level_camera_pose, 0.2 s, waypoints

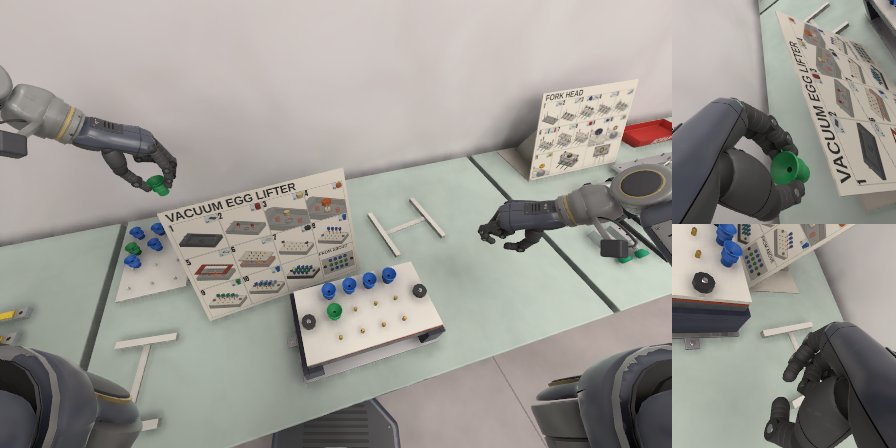R 361 481 313, 0 100 1, -91 -1 42, 7, tips 17 30 107, 18 63 108, 7 43 74, -10 40 66, -21 39 59. L -358 351 377, -1 100 0, -88 -1 -48, 20, tips 15 -28 124, 24 -63 126, 7 -63 126, -10 -42 56, -22 -42 51. Base. Head 0 52. Camera 674, 0 79 61, 100 0 0
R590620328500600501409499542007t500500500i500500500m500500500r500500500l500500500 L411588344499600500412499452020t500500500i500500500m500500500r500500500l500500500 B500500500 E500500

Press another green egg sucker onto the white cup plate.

R590620328500600501409499542008 L434584334500600500404500470006t502480494i498510497m500510496r501501501 B501500500 E500499
